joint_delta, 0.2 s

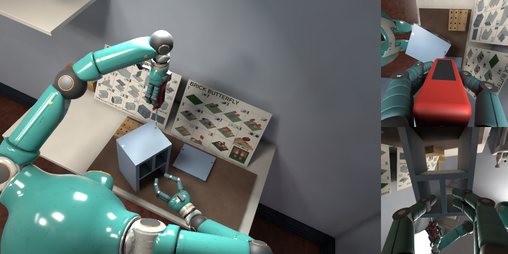R joints 54 94 -96 134 58 43 -97, 321 -163 164, 46 89 -1, -89 46 0, 30, tips 0 -24 145, 12 22 146, -12 23 146. L joints 140 21 -91 40 -49 108 49, 476 -50 453, -5 -2 -100, 100 -4 -5, 35, tips 0 25 145, 12 -27 146, -12 -27 146. Torso joints 468. Base. Camera -190 -337 1284, 58 12 -80, 38 -91 13

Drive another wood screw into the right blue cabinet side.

R500500500500500500500501t500500500i500500500m500500500 L493509500525499485509485t500465484i500530489m500530489
